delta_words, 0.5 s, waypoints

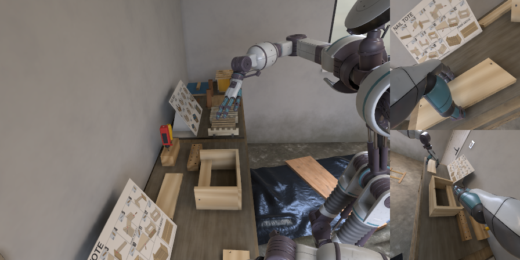R 154 595 1214, 1 100 -1, -63 0 -78, 35, tips 72 128 92, 38 177 120, 6 189 125. L 53 849 440, 0 100 0, 99 0 -12, 89, tips 21 -3 153, 30 -112 155, 6 -113 154. Base. Camera 1704, -5 49 87, 100 9 0

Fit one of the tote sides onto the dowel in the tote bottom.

R right 0 open 1t500500500i500500500m501500501 L right 1 up 21 away 4 tipaway 0 close 15t501468499i500520500m500511500 B500500500
